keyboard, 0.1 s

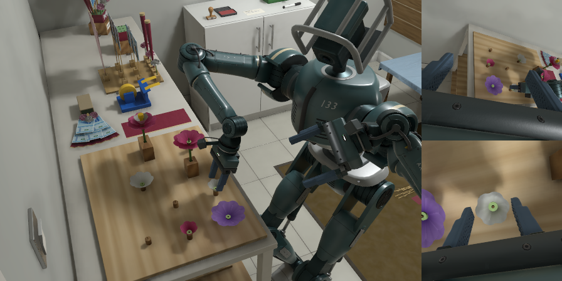R -21 947 1006, -30 94 -12, -35 1 94, 57. L 182 635 734, -89 45 0, -13 -27 95, 110. Base. Camera 1021, -2 61 79, 100 4 0

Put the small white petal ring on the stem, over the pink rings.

R> f3
